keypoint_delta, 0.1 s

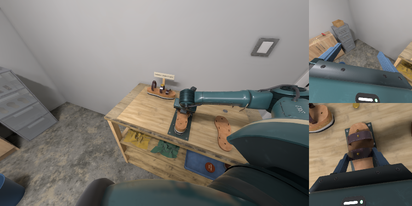R 181 438 457, 21 83 51, 93 0 -38, 69. L -536 90 69, -51 29 81, 84 39 39, 110. Base. Head -26 40. Camera 1325, 0 64 77, 100 0 0

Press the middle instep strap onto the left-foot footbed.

R500503499509500498491500506 L500500500 B500500500
